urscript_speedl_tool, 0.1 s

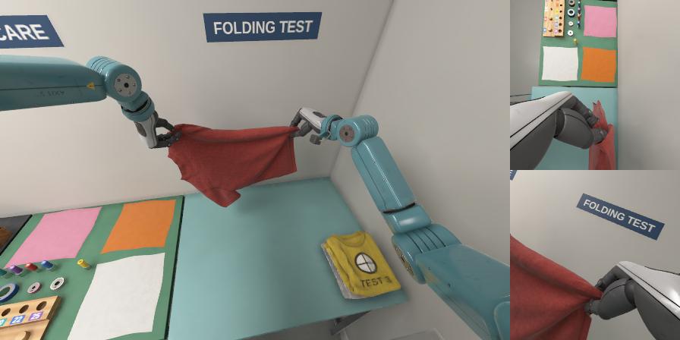R 121 336 558, -44 81 39, -18 -51 84, 0, tips 14 39 125, 22 49 125, 4 48 126. L -236 305 496, 42 53 73, 41 -83 36, 0, tips 20 -39 125, 22 -51 126, 5 -39 121. Base. Head -10 42. Camera 772, 0 67 74, 100 0 0

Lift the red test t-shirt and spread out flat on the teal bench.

speedl(in_tool([-0.009, 0.000, 0.017, 0.03, -0.07, -0.03]), a=5) # right
rq_move(254) # right
set_thumb([0.000, 0.000, 0.000]) # right
set_index([0.000, 0.000, 0.000]) # right
set_middle([0.000, 0.000, 0.000]) # right
speedl(in_tool([0.012, 0.003, 0.012, -0.03, 0.02, 0.02]), a=5) # left
rq_move(255) # left
set_thumb([0.000, 0.000, 0.000]) # left
set_index([0.000, 0.000, 0.000]) # left
set_middle([0.000, 0.000, 0.000]) # left
set_base([0.000, 0.000, 0.00])
set_head([0.00, 0.00])
